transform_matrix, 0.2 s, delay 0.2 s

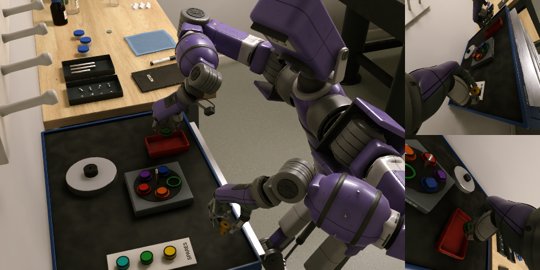R 424 -207 72, -2 -33 -94, 99 -11 2, 13, tips 16 27 124, 15 65 125, 7 45 62, -10 43 55. L 403 223 108, 31 6 -95, -53 84 -12, 17, tips 15 -30 124, 23 -65 126, 6 -60 125, -10 -43 56. Base. Camera 665 862 888, -25 -75 -61, -95 32 -1
right matrix: 0.106 0.994 -0.017 0.424 0.937 -0.106 -0.332 -0.207 -0.332 0.019 -0.943 0.072; gripper: 0.013; thumb: 0.016 0.027 0.124; index: 0.015 0.065 0.125; middle: 0.007 0.045 0.062; ring: -0.010 0.043 0.055
left matrix: -0.788 -0.533 0.307 0.403 -0.543 0.838 0.062 0.223 -0.290 -0.118 -0.950 0.108; gripper: 0.017; thumb: 0.015 -0.030 0.124; index: 0.023 -0.065 0.126; middle: 0.006 -0.060 0.125; ring: -0.010 -0.043 0.056
base: 0.000 0.000 0.000

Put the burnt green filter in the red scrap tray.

right matrix: 0.103 0.995 -0.016 0.424 0.937 -0.102 -0.333 -0.218 -0.333 0.020 -0.943 0.060; gripper: 0.000; thumb: 0.018 0.054 0.114; index: 0.019 0.039 0.115; middle: 0.007 0.045 0.063
left matrix: -0.788 -0.533 0.307 0.403 -0.542 0.838 0.062 0.223 -0.290 -0.118 -0.950 0.108; gripper: 0.002; thumb: 0.017 -0.044 0.120; index: 0.022 -0.053 0.122; middle: 0.006 -0.059 0.125
